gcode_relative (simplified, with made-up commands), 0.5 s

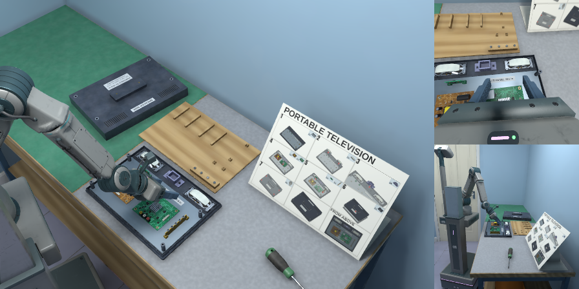R -136 -481 98, 6 -66 -75, -97 -21 11, 70. Base. Camera -960 -157 1286, 56 -35 -75, -53 -85 -1

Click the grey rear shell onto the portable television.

G91 G1 X106.3 Y-25.0 Z13.1 A-3.0 B5.3 C-3.3 S70.4
